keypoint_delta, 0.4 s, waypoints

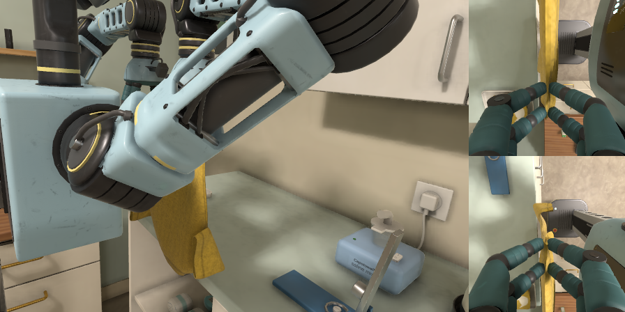R -65 107 526, 0 100 -1, -78 0 -63, 1, tips 19 -10 129, 19 7 129, -19 7 129, -19 -9 130. L -194 107 687, 0 100 1, -78 0 -63, 0, tips 19 9 129, 19 -7 129, -19 -8 129, -19 8 129. Base. Camera 1288, 2 25 97, 100 -8 0

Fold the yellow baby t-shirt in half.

R500534499497500496504500502t500522487i500468477m500467477r500533477 L500533499500501500500501500t500478487i500531478m500532477r500468478 B500500500
